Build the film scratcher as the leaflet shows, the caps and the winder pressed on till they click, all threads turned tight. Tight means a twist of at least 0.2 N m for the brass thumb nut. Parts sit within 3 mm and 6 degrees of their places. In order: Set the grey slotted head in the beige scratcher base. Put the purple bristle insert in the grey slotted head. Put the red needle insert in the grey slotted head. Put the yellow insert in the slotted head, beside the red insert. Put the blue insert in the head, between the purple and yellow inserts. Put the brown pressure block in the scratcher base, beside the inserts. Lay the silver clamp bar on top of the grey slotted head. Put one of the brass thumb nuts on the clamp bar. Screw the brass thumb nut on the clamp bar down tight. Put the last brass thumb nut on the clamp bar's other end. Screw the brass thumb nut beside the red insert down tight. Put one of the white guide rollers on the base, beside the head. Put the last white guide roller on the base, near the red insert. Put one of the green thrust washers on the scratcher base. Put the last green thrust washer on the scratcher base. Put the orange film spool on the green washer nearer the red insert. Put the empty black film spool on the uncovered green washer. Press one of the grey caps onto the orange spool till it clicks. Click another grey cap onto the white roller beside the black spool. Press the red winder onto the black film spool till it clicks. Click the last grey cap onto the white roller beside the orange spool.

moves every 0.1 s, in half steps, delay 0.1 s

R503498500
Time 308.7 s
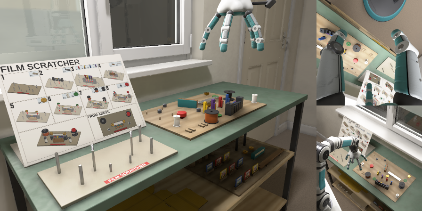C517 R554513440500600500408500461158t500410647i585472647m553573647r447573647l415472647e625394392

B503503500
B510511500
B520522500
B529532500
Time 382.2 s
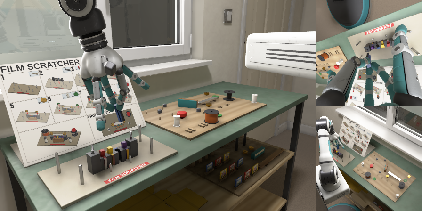C517 R468546395521596516415510551008t500491647i595469643m507510647r492511646l400467640e538423388

R491556486
R498560496
R500556500
R503540500
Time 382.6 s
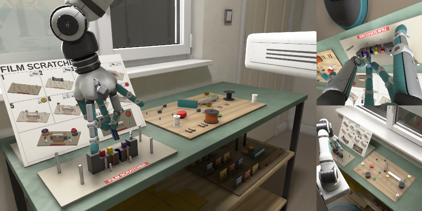C517 R466558392522596516414511551008t500490647i595469643m507510647r492511646l400467640e532432386

R503524500
hold
hold
Rt499508495m495496497r508492494
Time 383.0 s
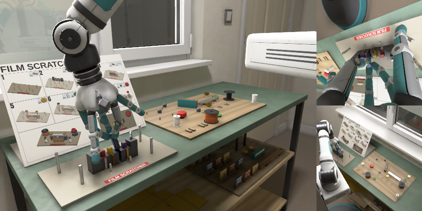C517 R466563392521596516414511551008t500490647i595469643m507510647r492511646l400467640e530436386

hold
hold
Rt499505497m496498498r507494495
Rt499505497
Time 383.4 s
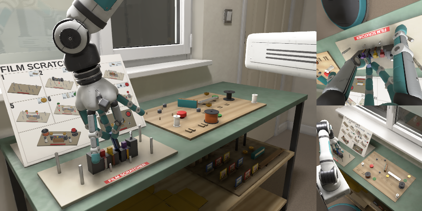C517 R466563392521596516414510551008t500491646i595469643m507510647r492511646l400467640e530435386

R503498500t499505497i505498496
Rt499505497
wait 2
R503502500500496500500
R503504500499494501500
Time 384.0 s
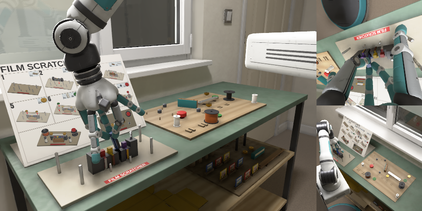C517 R466563392521596516414510551008t500490646i595469643m507510647r492511646l400467640e530435386

R503504500
R503502500
R500502497
R498502496
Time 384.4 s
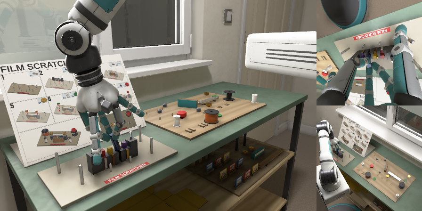C517 R466564392520597516413510548008t500490646i595469643m507510647r492511646l400467640e530436386

R503504500495500506500
R507504504491500510500
hold
R504500501497500503500
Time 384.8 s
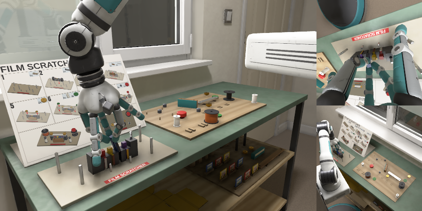C517 R466566392517598513413509548008t500490646i595469643m507510647r492511646l400467640e530434387

hold
hold
R509498505491500510500t499505498i506499496m497498499r505495497l499500500
R515502511483502519500t499504498i507498496m497499499r505496497l499500499
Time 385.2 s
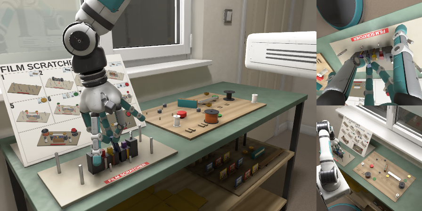C517 R466566392515598511413508548008t500490646i595469643m507510647r492511646l400467640e531434387

R515506513484510521500t499504498i507498495r504496497l498499498
R510512509488520516500t499503498i507498495l497499498
R506516503492524509500t499503498i504499497m498499498l495498496
R503516500497524503500i501500499m498499499l494498495
